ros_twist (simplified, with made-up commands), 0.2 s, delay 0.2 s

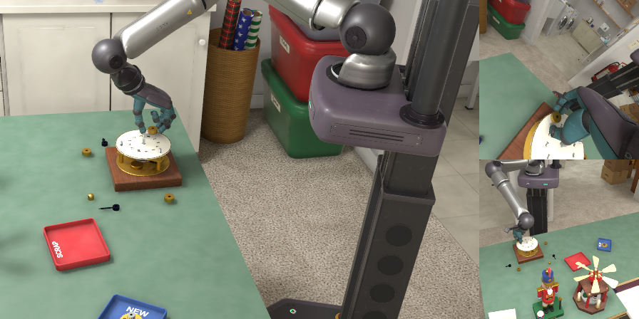R 517 -57 98, 0 0 -100, -85 -53 0, 29, tips 15 24 125, 24 69 126, 6 69 126, -10 41 66, -22 39 60. Base. Camera 260 1416 977, 2 -84 -54, -99 -9 11

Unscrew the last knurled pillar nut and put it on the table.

twist: {linear: {x: -0.002, y: -0.002, z: 0.001}, angular: {x: -0.01, y: 0.00, z: -2.05}}
gripper: {position: 0.029}
thumb: {thumb_x: 0.000, thumb_y: 0.000, thumb_z: 0.000}
index: {index_x: 0.000, index_y: 0.000, index_z: 0.000}
middle: {middle_x: 0.000, middle_y: 0.000, middle_z: 0.000}
ring: {ring_x: 0.000, ring_y: 0.000, ring_z: 0.000}
little: {little_x: 0.000, little_y: 0.000, little_z: 0.000}
cmd_vel: {linear: {x: 0.000, y: 0.000}, angular: {z: 0.00}}
